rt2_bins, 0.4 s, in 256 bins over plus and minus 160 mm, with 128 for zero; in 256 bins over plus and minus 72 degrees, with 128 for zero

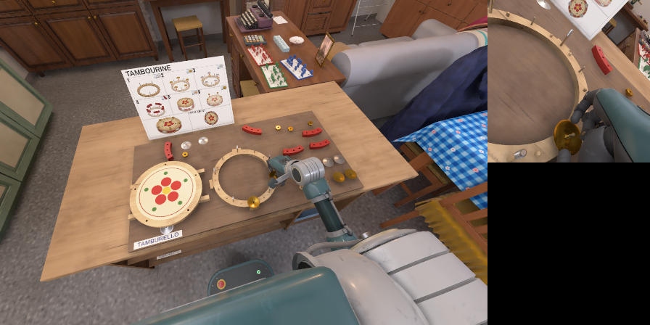R 422 -235 28, 0 0 -100, 99 17 0, 22, tips 16 21 107, 17 73 108, 6 43 67, -10 41 60, -21 41 54. Base. Camera 118 -22 680, 52 -14 -84, -27 -96 0

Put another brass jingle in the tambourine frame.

0 128 128 128 128 128 128 193 128 125 129 128 132 129 128 128 128 128 128 128 128 128 128 128 128 128
